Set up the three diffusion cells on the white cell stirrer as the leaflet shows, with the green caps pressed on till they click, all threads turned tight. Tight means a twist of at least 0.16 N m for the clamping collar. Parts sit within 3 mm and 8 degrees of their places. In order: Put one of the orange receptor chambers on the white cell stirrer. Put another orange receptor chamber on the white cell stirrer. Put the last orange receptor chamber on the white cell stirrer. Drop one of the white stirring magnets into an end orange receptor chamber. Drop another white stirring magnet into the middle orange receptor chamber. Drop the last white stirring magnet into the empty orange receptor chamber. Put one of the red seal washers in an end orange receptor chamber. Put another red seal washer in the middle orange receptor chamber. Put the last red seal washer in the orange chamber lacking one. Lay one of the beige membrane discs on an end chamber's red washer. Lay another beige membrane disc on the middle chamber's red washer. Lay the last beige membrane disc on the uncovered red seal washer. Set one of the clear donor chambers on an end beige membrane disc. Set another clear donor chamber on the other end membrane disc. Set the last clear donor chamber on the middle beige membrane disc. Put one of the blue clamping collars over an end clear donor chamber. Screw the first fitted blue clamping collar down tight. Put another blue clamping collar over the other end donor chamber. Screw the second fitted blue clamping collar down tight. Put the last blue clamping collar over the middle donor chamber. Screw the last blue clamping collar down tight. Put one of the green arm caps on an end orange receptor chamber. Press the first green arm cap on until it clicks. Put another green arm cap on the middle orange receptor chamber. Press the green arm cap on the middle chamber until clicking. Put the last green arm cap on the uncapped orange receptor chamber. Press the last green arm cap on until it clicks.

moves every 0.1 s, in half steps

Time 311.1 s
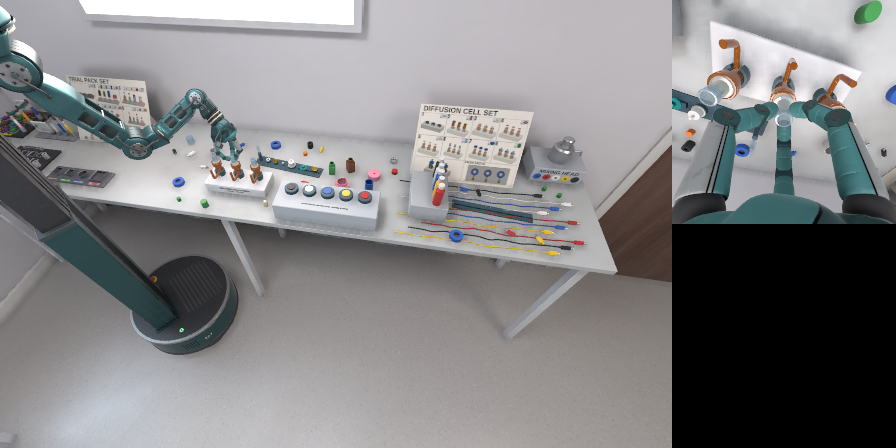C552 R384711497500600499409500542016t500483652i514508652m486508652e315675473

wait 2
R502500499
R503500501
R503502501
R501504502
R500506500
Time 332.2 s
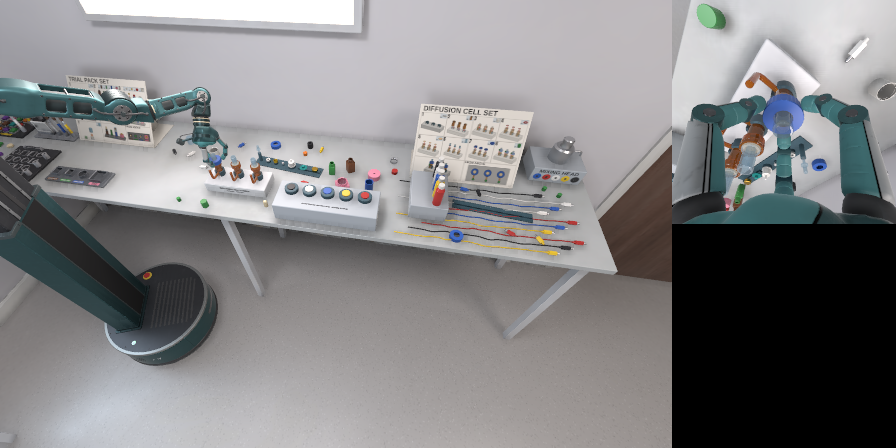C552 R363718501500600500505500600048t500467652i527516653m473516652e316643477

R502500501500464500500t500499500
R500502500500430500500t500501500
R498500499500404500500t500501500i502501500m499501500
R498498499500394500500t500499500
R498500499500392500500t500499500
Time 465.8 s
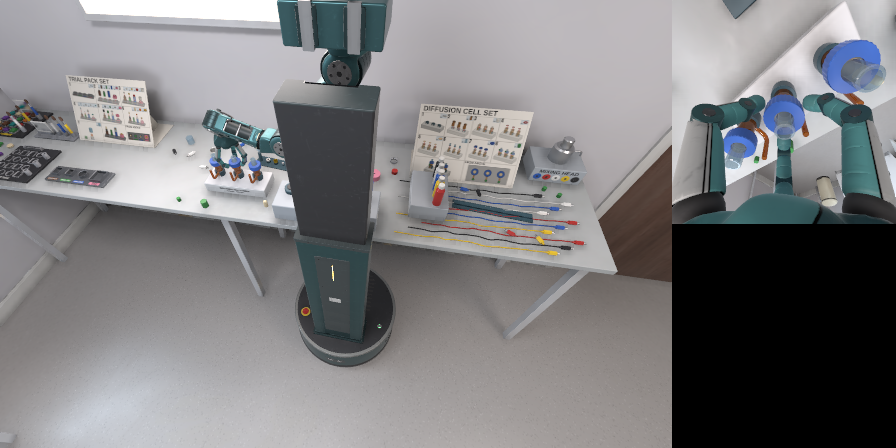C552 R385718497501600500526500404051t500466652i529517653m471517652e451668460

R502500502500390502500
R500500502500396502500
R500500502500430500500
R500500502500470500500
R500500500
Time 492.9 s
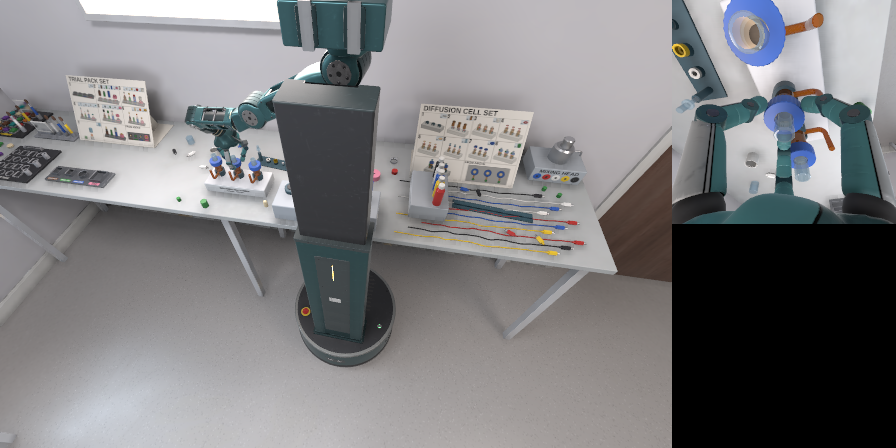C552 R384719498501600500416500446048t500469652i527516652m471517653e429643468

R500500500500458500500t500497500i502501500m498501500
R500502498500426500500t500498500m499500500
R502500498500406502500
R504500500500396502500
R504500500500390500500t500499500
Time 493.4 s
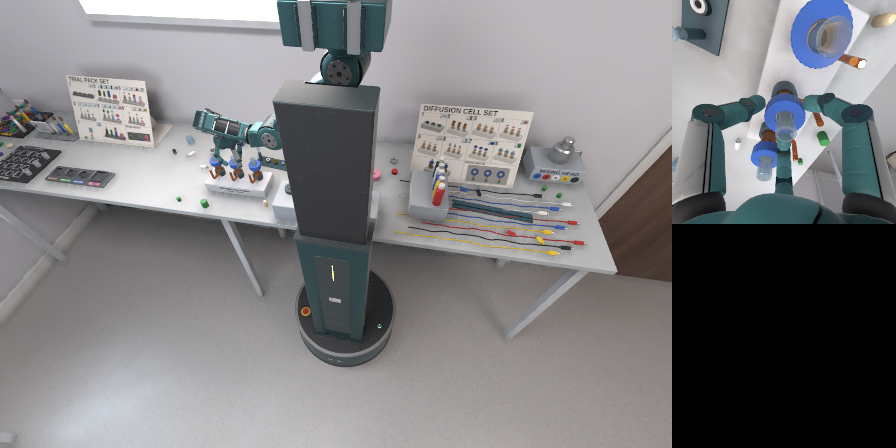C552 R385719498500600499474500404051t500466653i529517652m470518653e441659462

R502500500500388500500
R500500500500390500500i501500501
R500500500500390500500
R502500500500390500500
R502500502500392502500
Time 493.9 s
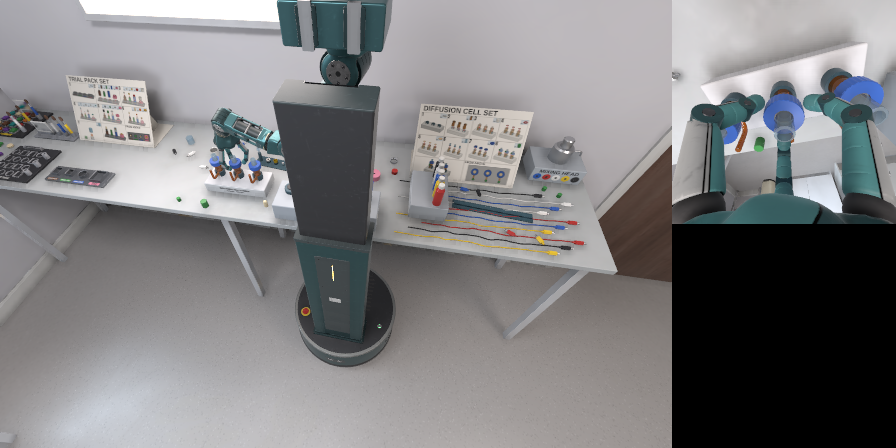C552 R385719497501600500566499425053t500466653i530517653m470518653e455670460

R502500502500422502500
R500500502500464502500
R500500500500492500500
hold
Rt500501500i498499500m501499500
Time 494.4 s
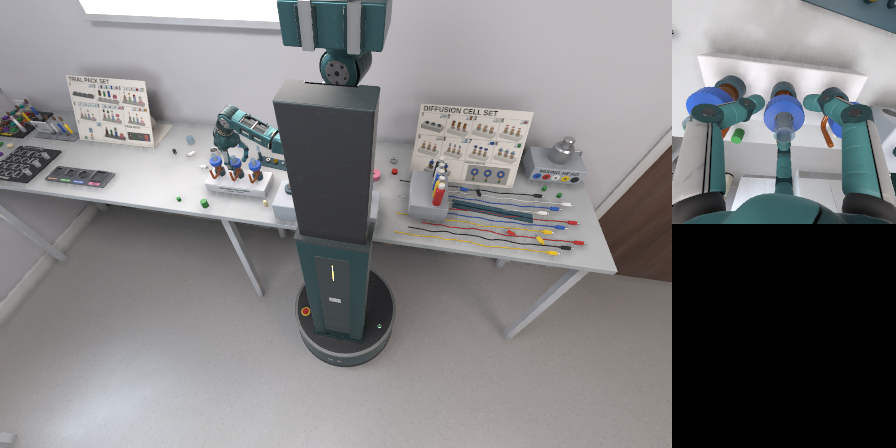C552 R384719498500600500583500444053t500466653i530517653m470518653e459672461

R500500500500502500500t500505500i495497500m505497500
R502500500500504500500
R502500500500534500500t500505500i495497500m505497500
R502500500500576500500t500502499i497498499m503498499
R500502498500604498500t500505498i493496497m508496497
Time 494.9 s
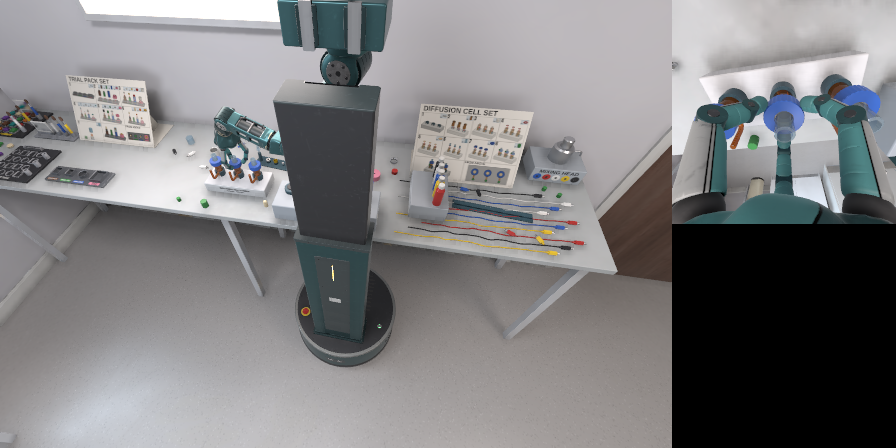C552 R385719498500600500559500419045t500469653i526515653m473516653e457671460

R498502500500612498500t500509497i488493495m512493495
R498500500502614500500t500510496i487492494m514492494
R498500500502612500500t500510497
R498500502502612500500
R498498502500612500500
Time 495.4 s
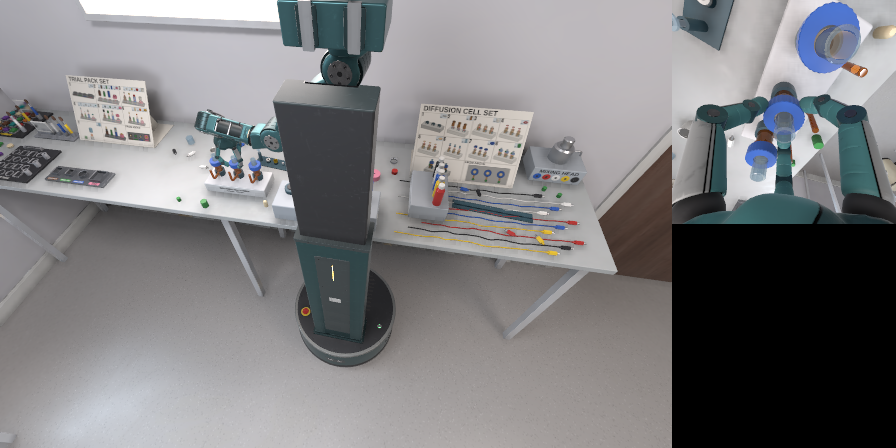C552 R385719497500600500463500407043t500470652i525515652m474515652e443661461

R498498502500604500500
R498500502500592500500
R498498502500578500500
R500498502500550500500
R500498502500522500500
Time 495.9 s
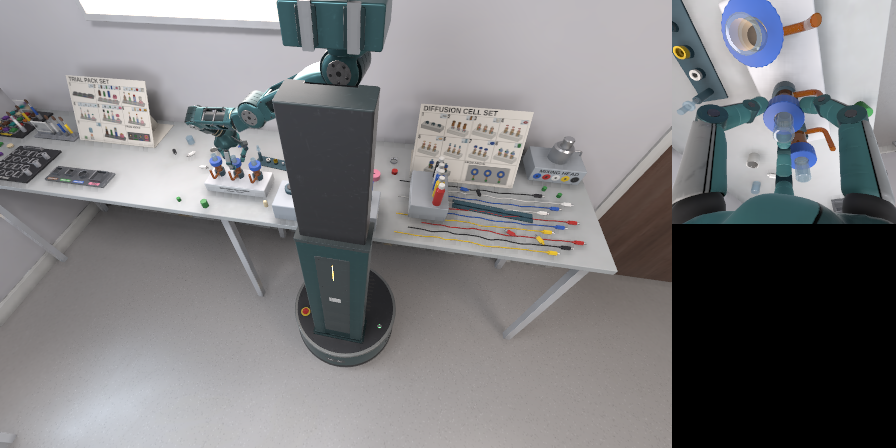C552 R385719497501600500414501449043t500470652i525515652m474515652e429642468

hold
hold
R500500500500498502500t500507498i491495497m510494497
R500500500500496502500t500502499i497498499m503498499
R500500500500494500500t500499500i501500500m499500500
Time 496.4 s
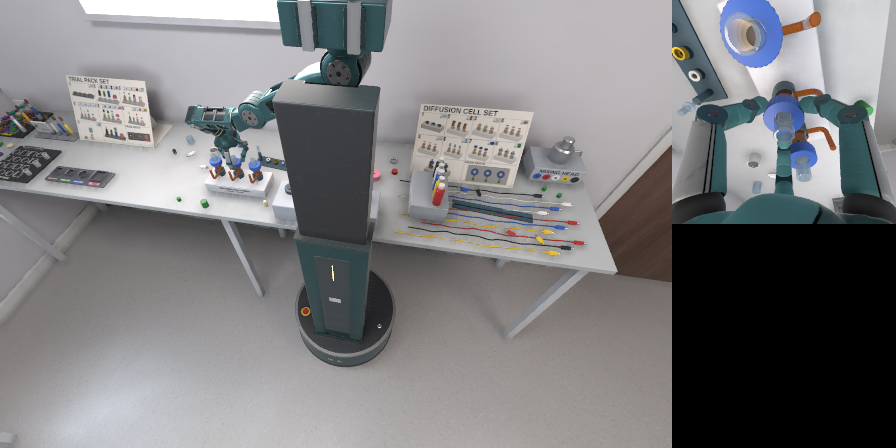C552 R385719497500600500415500448044t500470652i526515652m473516653e429643468

R500498500500494500500t500499500
R500500500500494500500t500498500i501501500m499501500
R500500500500490500500t500498500i502501500m498501500
R500500500500460500500t500497500i502501500m498501500
R500500500500426500500t500498500i502501500
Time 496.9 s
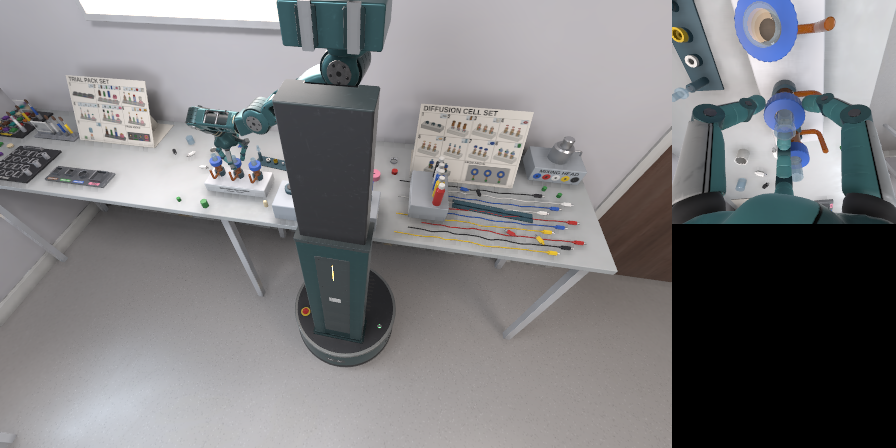C552 R384719498500600500427500431051t500466653i529517652m470517653e432647466

R502502498500404500500
R502500498500396500500
R504500498500392500500
R502500500500390500500
R502500502500390500500
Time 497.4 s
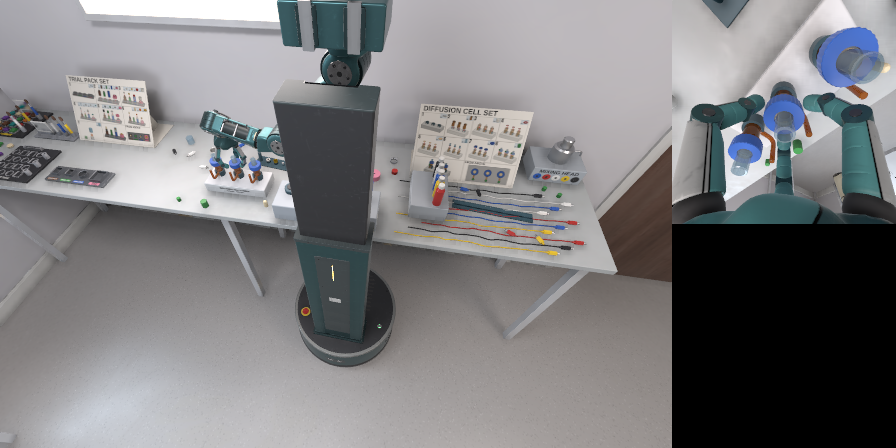C552 R385719497501600500513500401052t500466653i529517652m470517653e447665460

R500500502500390502500
R502500500500390502500
R502500500500392500500i501500500
R502500502500422500500
R500500502500464502500
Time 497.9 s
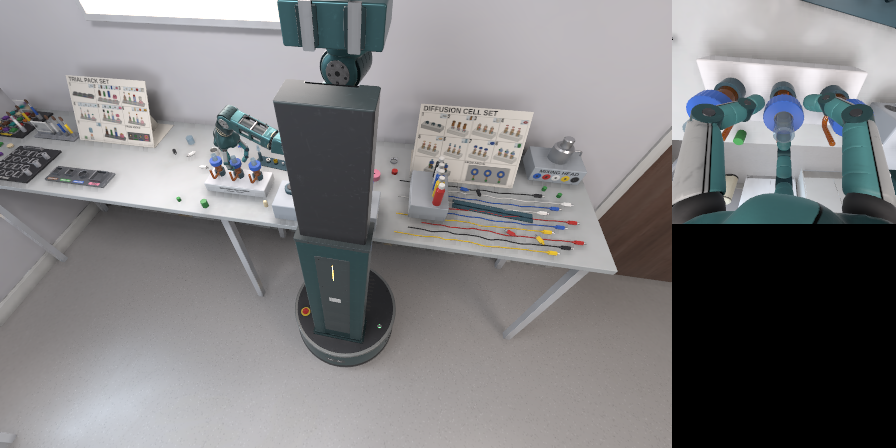C552 R385719498500600500582500443053t500466653i530517652m470517653e458672461

R500500500
R500500500500500500500
Rt500501500i499499500m502499500
Rt500505500i496498500m505497500
R502500500500504500500t500505500
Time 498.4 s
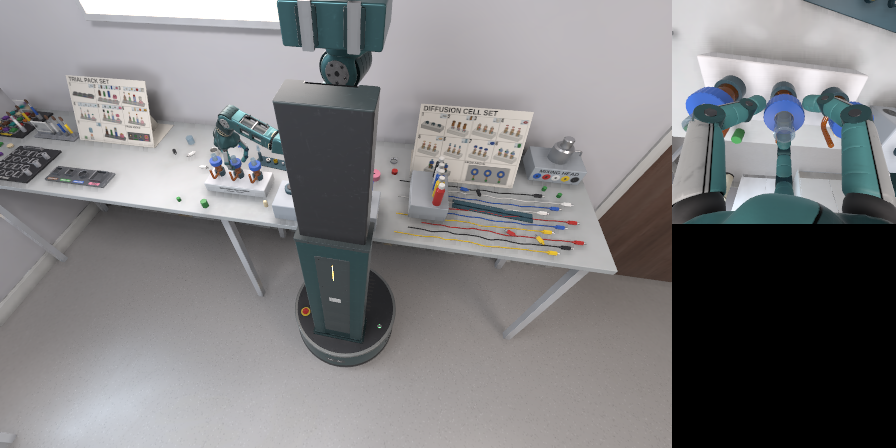C552 R384719497500600500583500443047t500468653i528516652m472516653e459672461

R502500500500536500500t500505500i496498500m505497500
R502500500500576498500t500502500i499499500m503498499
R500502500500604498500t500505498i494497498m508496497
R498502500500612500500t500509497i489494496m512493495
R498500500502612500500t500511496i487493495m514492494
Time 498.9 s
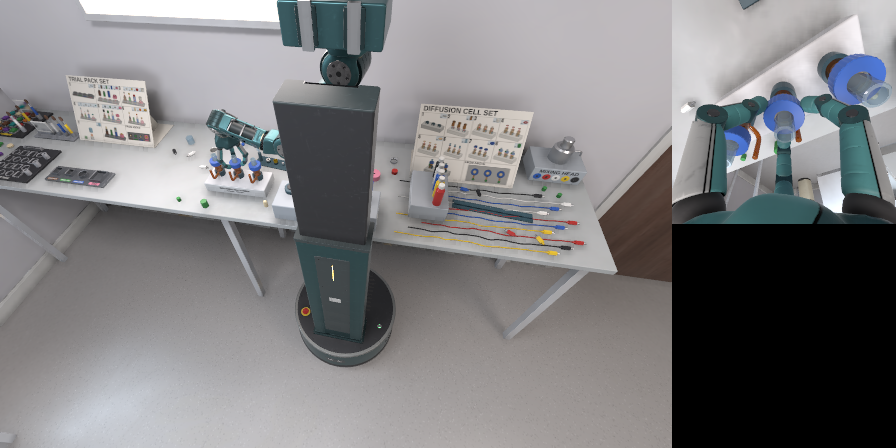C552 R385719497500600499522499402044t500470653i526515652m474515652e452668460

R498500500502612500500
R500500502500612500500
R498500502500612500500
R498498502500604498500m512493495
R498498500500592498500
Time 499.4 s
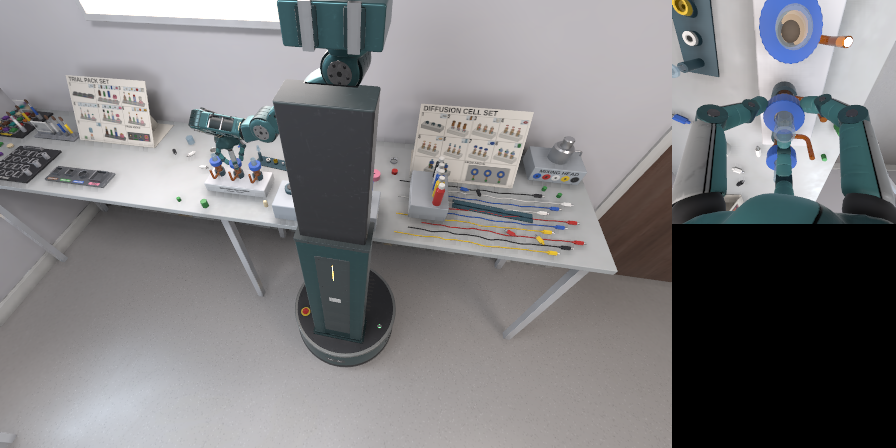C552 R385719497501600500433500426043t500470652i526515652m474515652e436653464

R500498502500578500500
R502498502502552500500
hold
hold
hold
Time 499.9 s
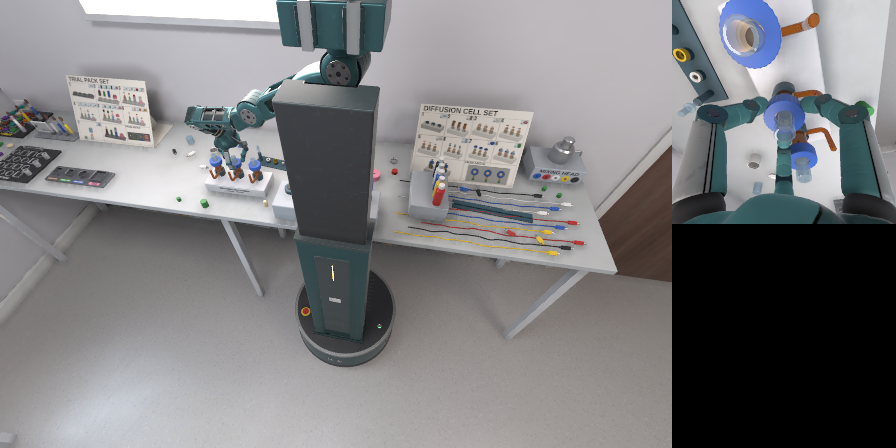C552 R385719497501600500414501449043t500470652i526515652m474515652e429642468

R500498502500498502500t500505498i493496498m507496498
Rt500501500i499500500m501500500
R500498502500496500500t500499500i501500500m499500500
R500500502500496500500t500499500i501500500m499501500
R500500500500494500500t500498500i501501500m498501500
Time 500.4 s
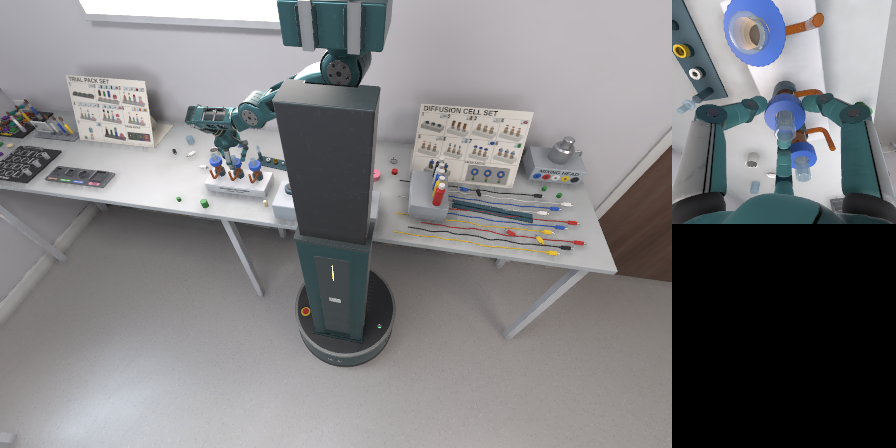C552 R385719498500600500416500446047t500469653i528516653m472516653e429643468

R500502498500490500500t500497500i502501500m498501500
R500502498500460500500
R500500498500426500500
R502500498500404500500
R502500500500396502500t500499500
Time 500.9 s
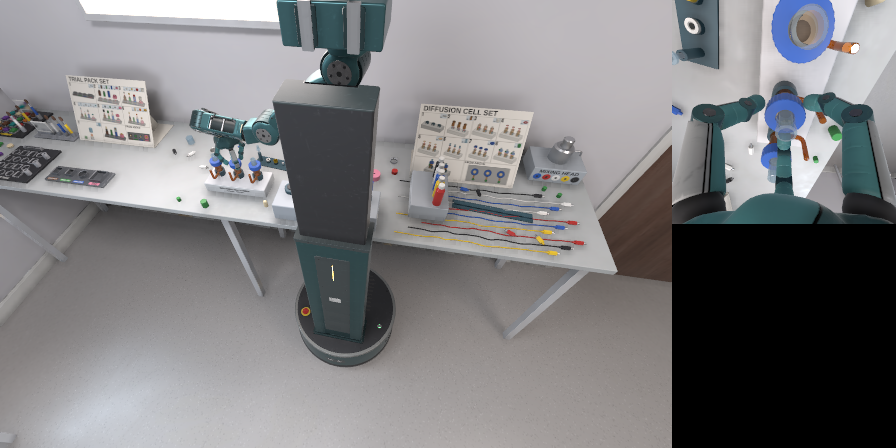C552 R384719497501600500456500410052t500466653i530517653m471517653e438655463

R502500500500392500500m499500500
R502500500500390500500
R500500500500390500500
R502500500500390500500
R502500500500390500500
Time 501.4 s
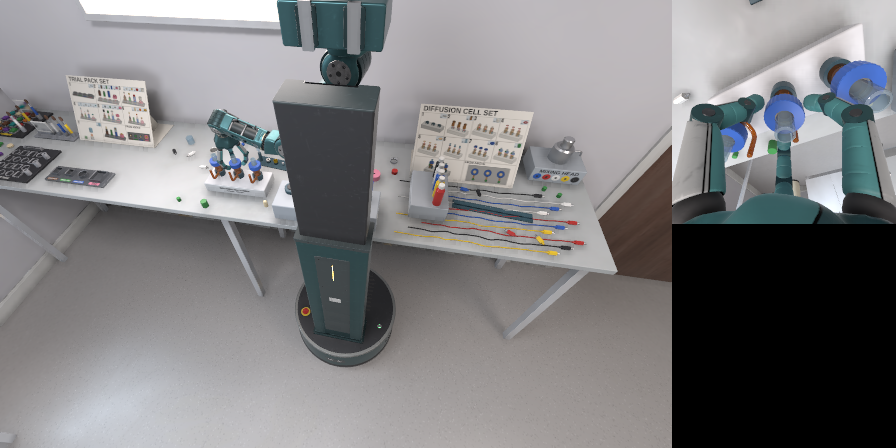C552 R385719497501600500550499413053t500465653i530517653m470517653e453669460

R502500502500392502500
R500500502500422502500
R500500502500464502500
R500500500500490500500
hold
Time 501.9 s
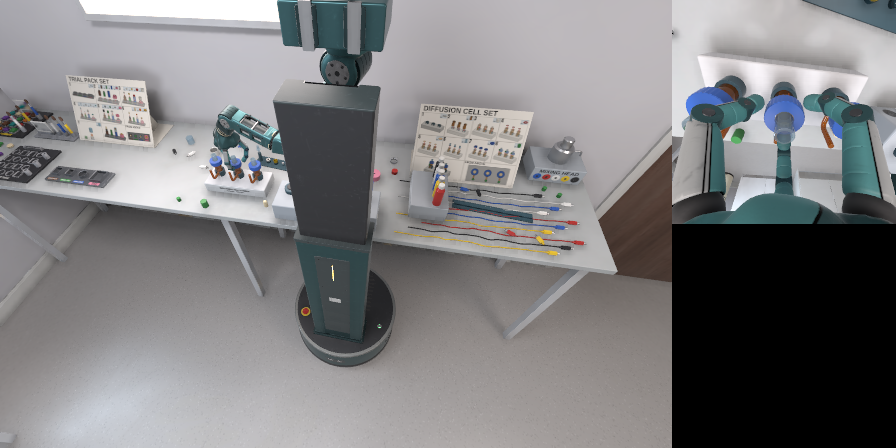C552 R384719498500600500583500444053t500465653i530517653m470517653e459672461

hold
R502500500500504500500t500502500i499499500m502499500
R502500500500512500500t500506500i495497500m505497500
R502500500498548498500
R500500500498586498500t500505500i495497500m502499500
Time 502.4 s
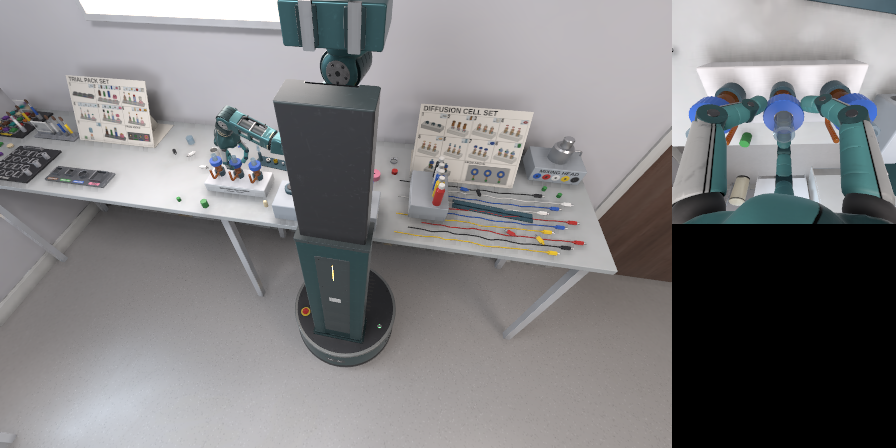C552 R385719498501600499568499427046t500469653i527515653m473516653e458671461

R498502500500608500500t500502499i499499499m502499499
R498502500502612500500t500509497i489494496m512493495
R498500500502612500500t500516494i480488491m522487490
R498498500502612500500t500521491i473485486m528484485
R498498500502614500500
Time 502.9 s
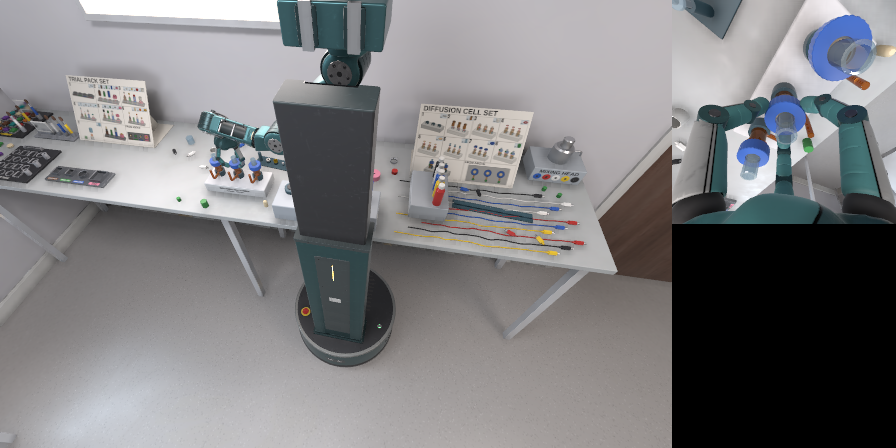C552 R385720498500600500478500402042t500473652i526515652m473516652e446663460

R498498500500612500500
R498498500500604498500t500518492i473485486
R498498502500592500500i473485486m526485487
R496498500500578502500
R498498500500548500500
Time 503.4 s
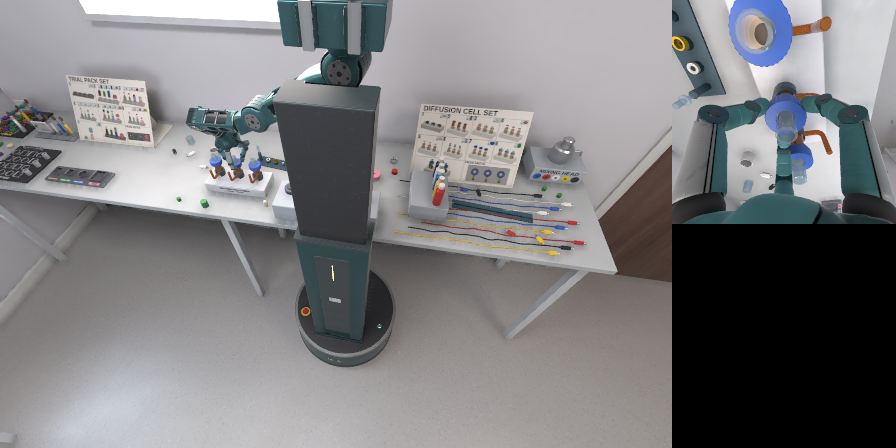C552 R385720498501600500417501445041t500473652i527515653m475514652e431645467

hold
Rm525487487
R500498500498508502500m525487487
Ri472485485m525487487
Ri472485485m525488487
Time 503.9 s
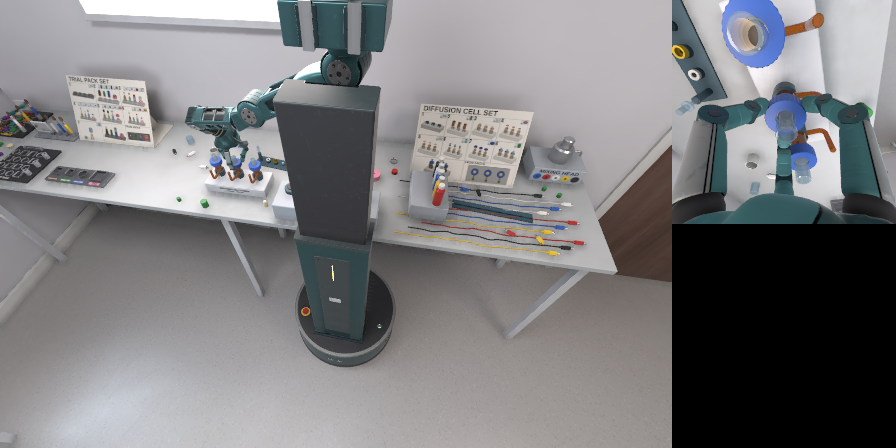C552 R385720497501600500415501447041t500472652i527515653m476514652e429642468

R498498500500498500500t500513496i481490492m517492493
R498498500500470502500t500503499i495497499m504498499
R500498500500450502500t500499500i501500500m499500500
R502498500500462500500m499501500
Rt500499500i501501500m499501500
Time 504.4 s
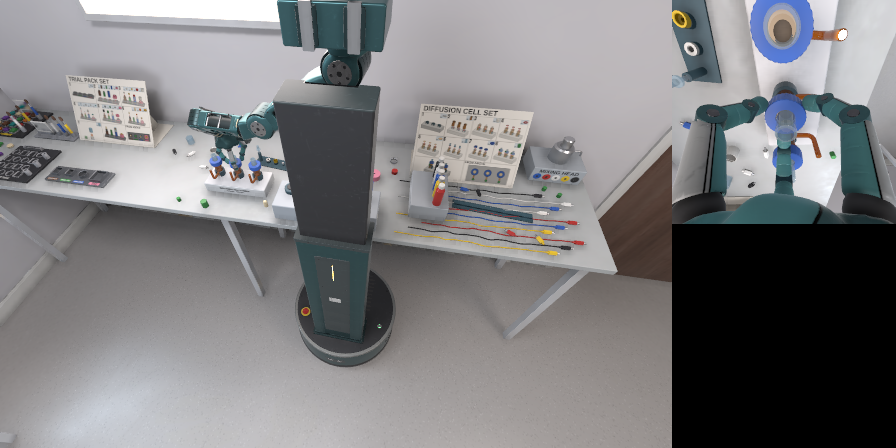C552 R385719498501600500432501427046t500470652i529517653m474515652e434651465

Rt500498500i502501500m498501500
R500500498t500495500i503502500m496502500
Ri503501499m496502500
Ri501501499
hold
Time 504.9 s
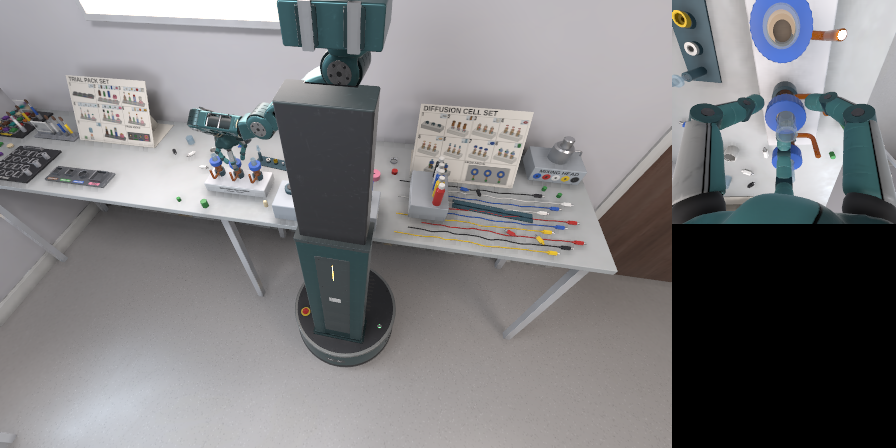C552 R385719497501600500432501427054t500465652i531518652m470518652e434651465

Rt500499500
R502484502502498504500
R504458502505498511500
R512444505507490513500
R519444508507478513500
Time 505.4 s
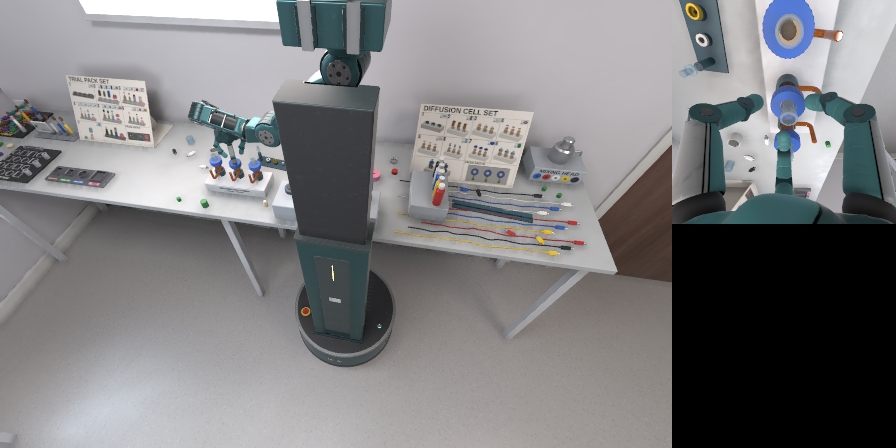C552 R386711498494600503436499423055t500464652i531518652m469518652e439657463

R533450516505468507500
R543452527504464498500
R551458534501464492500
R556468538495464487500
R562474543495462487500
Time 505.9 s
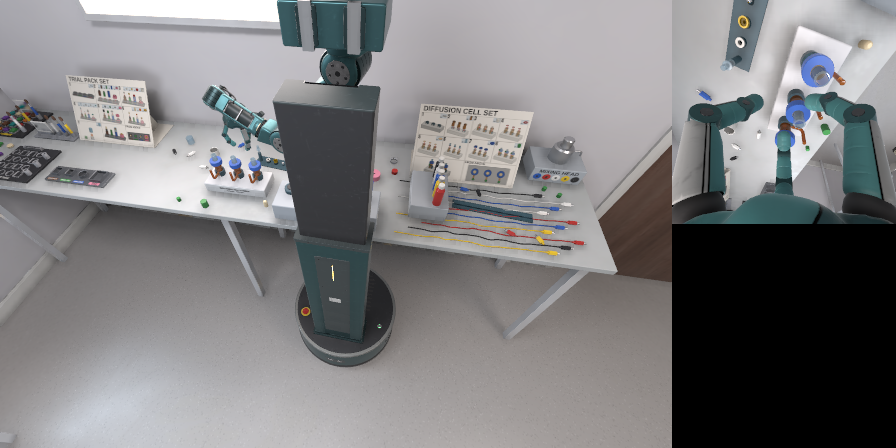C552 R398700506496600501463500407055t500464652i531518652m469518652e450665464

R568476543495462489500
R568476541499464494500
R566478539500466498500
R557482534500470500500
R545484529500476498500
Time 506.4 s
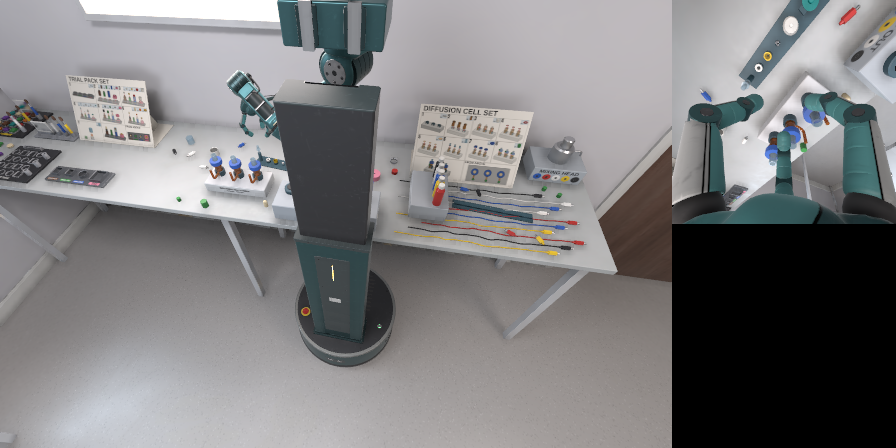C552 R414695516499600500492500400055t500464652i531518652m469518652e460671468

R528490519500484498500
R513496509
hold
hold
hold
hold
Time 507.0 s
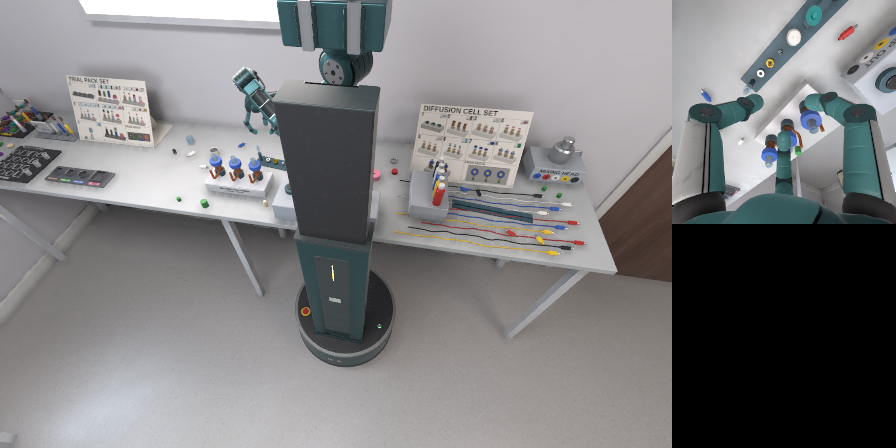C552 R417694518500600500497500400055t500464652i531518652m469518652e462671469

B499500500
B494500497
B484500493
B473500487
B462501483
